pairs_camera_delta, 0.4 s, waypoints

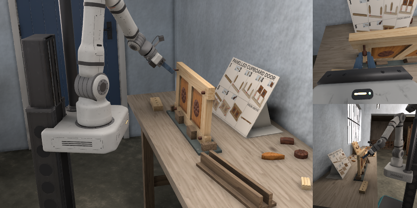R 71 -164 1961, 73 57 38, 23 33 -92, 13. Base. Camera 739, -2 -94 -33

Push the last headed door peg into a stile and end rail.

position x=+11 y=+0 z=+3 rotation rx=-0.1 ry=+0.1 rz=+0.0 grip=-13 | base forward=+0 left=+0 turn_left=+0.0
